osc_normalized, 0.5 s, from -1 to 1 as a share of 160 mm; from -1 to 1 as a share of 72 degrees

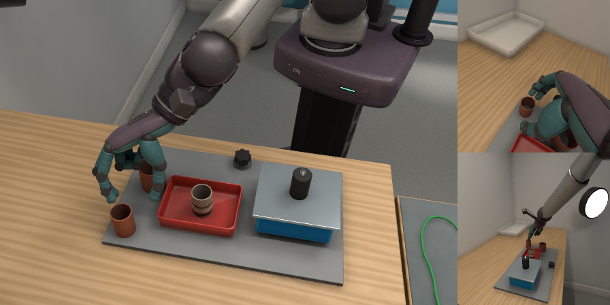R 629 -91 95, 37 20 -91, 50 -87 1, 48, tips 15 16 124, 24 78 126, 6 79 125, -10 41 66, -21 39 60. Camera 900 236 609, -60 -35 -72, -52 85 2

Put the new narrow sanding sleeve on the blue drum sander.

[0.034, -0.035, -0.029, 0.002, 0.002, -0.021, 0.01, 0.000, 0.000, 0.000, 0.000, 0.000, 0.000, 0.000, 0.000, 0.000, 0.000, 0.000, 0.000, 0.000, 0.000, 0.000]
